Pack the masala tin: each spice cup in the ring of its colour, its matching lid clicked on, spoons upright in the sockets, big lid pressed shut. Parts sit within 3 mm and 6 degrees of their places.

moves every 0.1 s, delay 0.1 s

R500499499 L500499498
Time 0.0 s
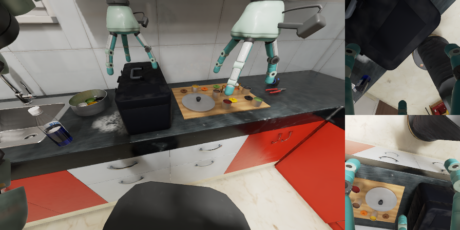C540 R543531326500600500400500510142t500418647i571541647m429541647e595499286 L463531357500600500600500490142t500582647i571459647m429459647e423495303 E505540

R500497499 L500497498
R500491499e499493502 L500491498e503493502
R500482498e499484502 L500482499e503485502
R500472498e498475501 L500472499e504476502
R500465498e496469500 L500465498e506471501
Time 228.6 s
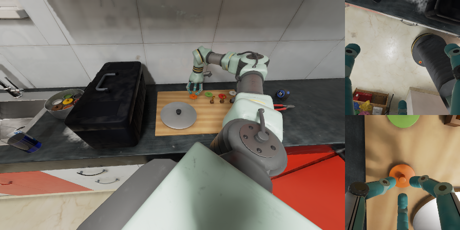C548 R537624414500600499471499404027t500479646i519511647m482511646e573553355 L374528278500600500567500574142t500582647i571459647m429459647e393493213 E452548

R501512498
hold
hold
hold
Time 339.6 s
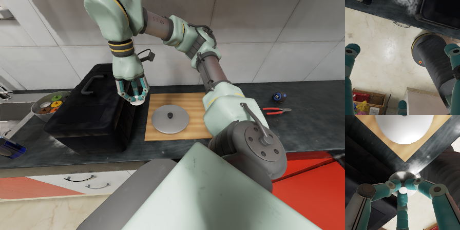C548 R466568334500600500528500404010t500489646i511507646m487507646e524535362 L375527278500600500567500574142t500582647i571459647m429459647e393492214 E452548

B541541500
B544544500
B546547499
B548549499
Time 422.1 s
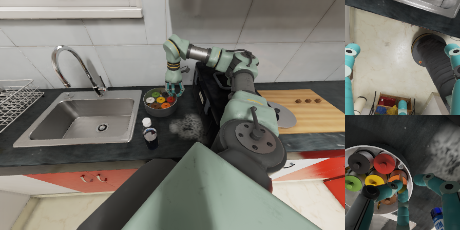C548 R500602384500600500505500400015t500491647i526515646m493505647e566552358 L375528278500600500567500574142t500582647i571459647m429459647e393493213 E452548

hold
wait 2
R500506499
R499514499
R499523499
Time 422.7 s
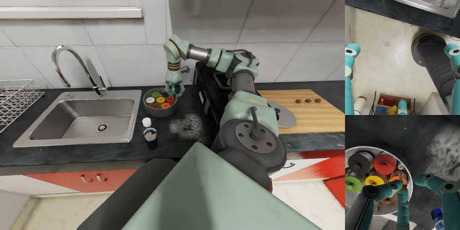C548 R500604384500600500505500400015t500491647i526515646m493505647e566553358 L375528278500600500567500574142t500582647i571459647m429459647e393493213 E452548

R500526499
R500524499
R500519499
R500511499
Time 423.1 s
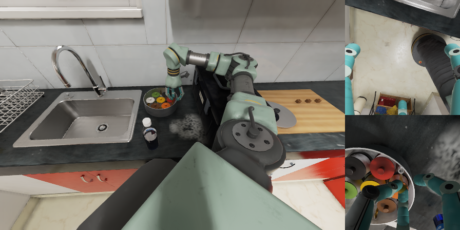C548 R500612384500600500505500400015t500491647i526515646m493505647e566555358 L375528278500600500567500574142t500582647i571459647m429459647e393493213 E452548

hold
hold
hold
hold
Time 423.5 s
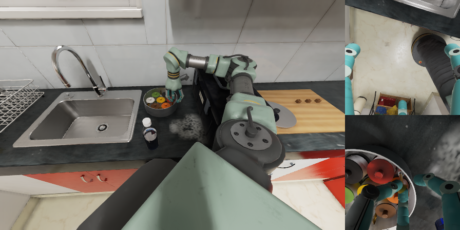C548 R500614384500600500505500400015t500491647i526515646m493505647e566556358 L375528278500600500567500574142t500582647i571459647m429459647e393493213 E452548

R501501498
R501503498
R500505498
R500506498
R499508498
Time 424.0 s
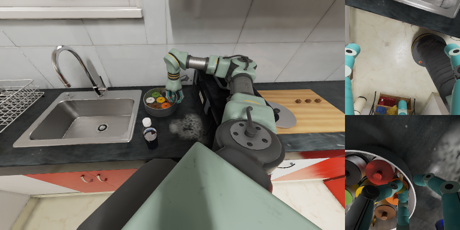C548 R500616384500600500505500400015t500491647i526515646m493505647e566556358 L375528278500600500567500574142t500582647i571459647m429459647e393493213 E452548

R499510499
R498512499
R498512499
R498508499
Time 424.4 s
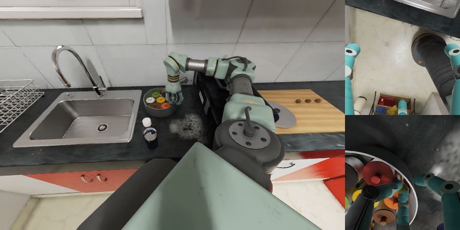C548 R500620384500600500505500400015t500491647i526515646m493506647e566558358 L375528278500600500567500574142t500582647i571459647m429459647e393493213 E452548

R499504499
hold
hold
hold
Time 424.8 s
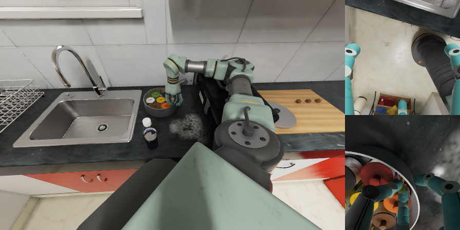C548 R500621384500600500505500400015t500491647i526515646m493506647e565558358 L375528278500600500567500574142t500582647i571459647m429459647e393493213 E452548

Rt500492499m494503500
Rt500493499
Rt500493499
Rt500492500m494504500
Rt500494501m497502500
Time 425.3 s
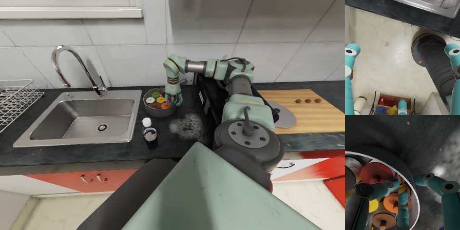C548 R500621384500600500505500400024t500485646i526515646m488508647e565558358 L375528278500600500567500574142t500582647i571459647m429459647e393493213 E452548

Rt500494502m495502500
Rt500495503m496502501
Rt500496504m496501502
Rt500497504
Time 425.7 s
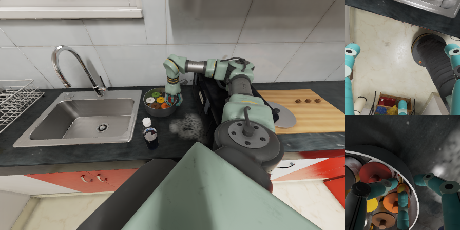C548 R500621384500600500505500400028t500482646i526515646m485510647e565558358 L375528278500600500567500574142t500582647i571459647m429459647e393493214 E452548

Rm499500502
Rt500497502m501499501
Rt500496501m502498501
Rt500496499m503497500
Rt500495498m503497498
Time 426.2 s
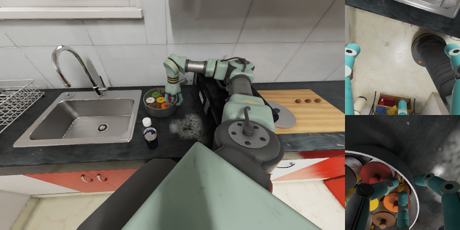C548 R500621385499600500505500400026t500483648i526515646m486509649e565558358 L375528278500600500567500574142t500582647i571459647m429459647e393493214 E452548

R500498499i493496500m495502498
R500486499t500485500i501500500m487508498
R499471497t500482501i502501500m486508500
R493457489t500488501m490506500
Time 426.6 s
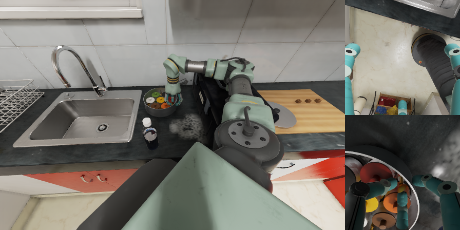C548 R500619385500600500505500400035t500474646i524513647m480511646e566557358 L375528278500600500567500574142t500582647i571459647m429459647e393493213 E452548

R486448478t500498500
R476449466i501501500
R469454456
R464460450
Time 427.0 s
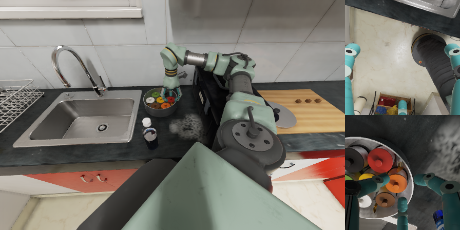C548 R495605378499600500505500400046t500468646i527515647m473515646e562553359 L375528278500600500567500574142t500582647i571459647m429459647e393493213 E452548

R462462447
R462462446
R463462446
R464460447
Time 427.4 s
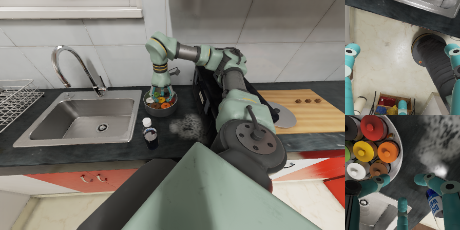C548 R483593362500600501505501400046t500468646i527516647m473515646e550549363 L375528278500600500567500574142t500582647i571459647m429459647e393493213 E452548

R464457449
R466455450
R467454453
R473460460
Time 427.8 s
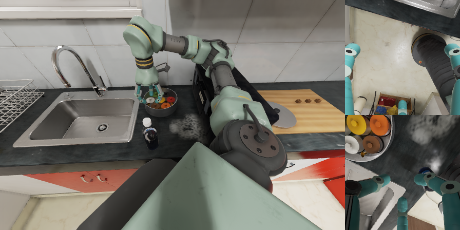C548 R472580347500600501505501400046t500468646i527516647m473515646e535542364 L375528278500600500567500574142t500582647i571459647m429459647e393493213 E452548

R479468469
R488479480
hold
hold
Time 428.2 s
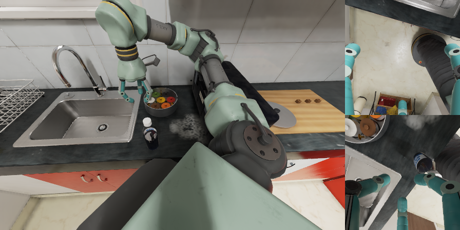C548 R466571338500600500505500400046t500468646i527516647m473515646e526537363 L375528278500600500567500574142t500582647i571459647m429459647e393493214 E452548

R500498498
hold
hold
hold
B497498500
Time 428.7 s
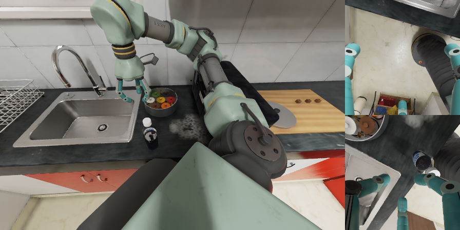C548 R465571338500600500505500400046t500468646i527516647m473515646e526537363 L375528278500600500567500574142t500582647i571459647m429459647e393493213 E452548

B493494500
B488490500
B483485500
B477481501
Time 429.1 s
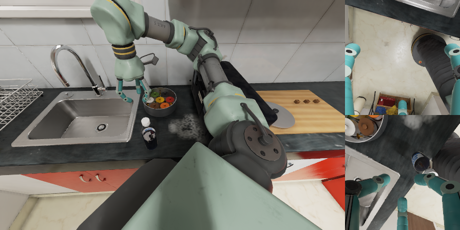C548 R466571337500600500505500400046t500468646i527516647m473515646e529537363 L375529277500600500567500574142t500582647i571459647m429459647e396493213 E452548

B472477501
B468473501
B464470501
B460467501
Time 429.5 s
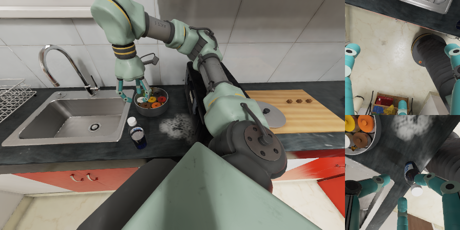C548 R466571337500600500505500400046t500468646i527516647m473515646e529537363 L375528277500600500567500574142t500582647i571459647m429459647e396493213 E452548

B457464500
B454461501
B450458501
B447456501
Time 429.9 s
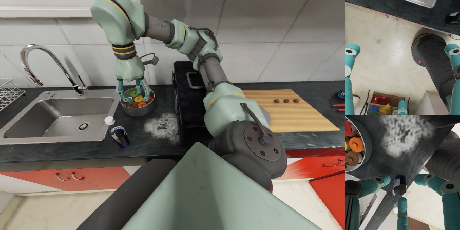C548 R466571337500600500505500400046t500468646i527516647m473515646e530537363 L375528278500600500567500574142t500582647i571459647m429459647e398493213 E452548

B446454501
B445453501
B443453501
B443453501
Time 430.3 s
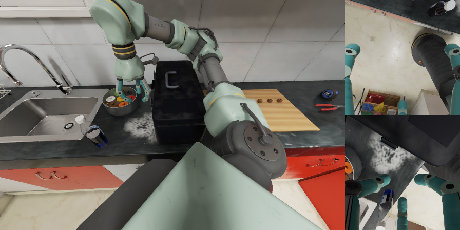C548 R466571338500600500505500400046t500468646i527516647m473515646e530537363 L375528278500600500567500574142t500582647i571459647m429459647e397493213 E452548

B443452501
B443452501
B444453501
B445454501
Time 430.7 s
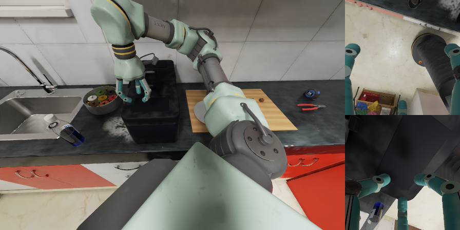C548 R465571338500600500505500400046t500468646i527516647m473515646e530537363 L375528278500600500567500574142t500582647i571459647m429459647e397493213 E452548

B447455501
B449458501
B452460501
B455462501
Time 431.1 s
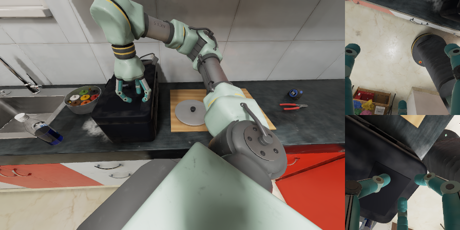C548 R465571338500600500505500400046t500468646i527516647m473515646e528537363 L375528278500600500567500574142t500582647i571459647m429459647e396493213 E452548

B459465501
B463469501
B467472501
B471476501
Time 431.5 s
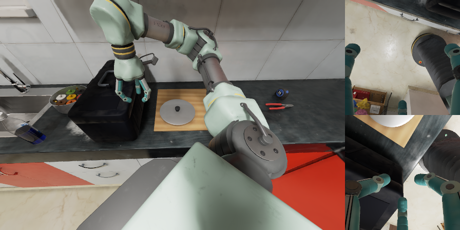C548 R465571338500600500505500400046t500468646i527516647m473515646e527537363 L374528278500600500567500574142t500582647i571459647m429459647e394493214 E452548

B476480500
B481484500
B486488500
B491492501
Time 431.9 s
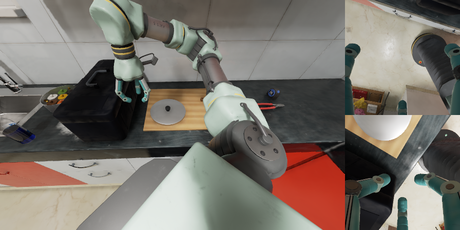C548 R465571338500600500505500400046t500468646i527516647m473515646e525537363 L374528278500600500567500574142t500582647i571459647m429459647e393493214 E452548

hold
hold
hold
R506508507
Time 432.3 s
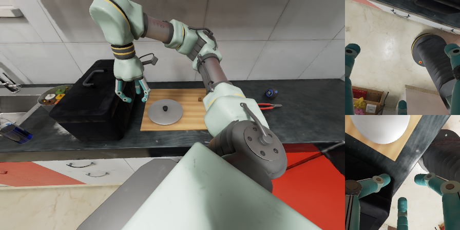C548 R465571338500600500505500400046t500468646i527516647m473515646e525537363 L374528278500600500567500574142t500582647i571459647m429459647e393493214 E452548

R514518518
R522531531
R526541541500501500500
R528547547
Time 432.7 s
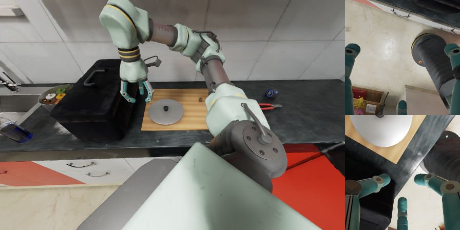C548 R469577344500600500505500400046t500468646i527516647m473515646e534542364 L375528278500600500567500574142t500582647i571459647m429459647e393493214 E452548

R529550550
R530550550
R531549550501501500500
R531549549
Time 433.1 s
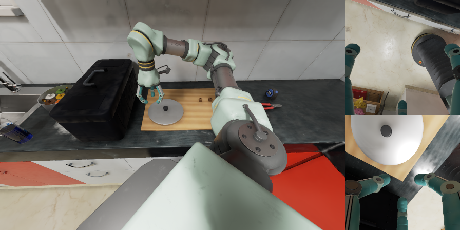C548 R478593359500600499504499400046t500468646i527516647m473515646e548550363 L375528278500600500567500574142t500582647i571459647m429459647e393493213 E452548

R530548547501501500500
R526541541
R520532532
R513519520
